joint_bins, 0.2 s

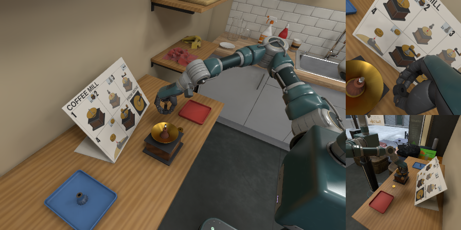R joints 117 54 -117 112 -103 51 -134, 558 -141 169, 0 0 -100, 95 32 0, 18, tips 15 30 124, 24 62 125, 6 63 125, -10 41 57, -21 41 52. Torso joints 706. Base. Camera 295 365 675, 30 -67 -68, -87 -48 9

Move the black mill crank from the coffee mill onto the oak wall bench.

116 134 125 113 128 115 108 7 128 128 128 128 128 128 128 128 128 128 128 128 128 128 128 128 128 128 128
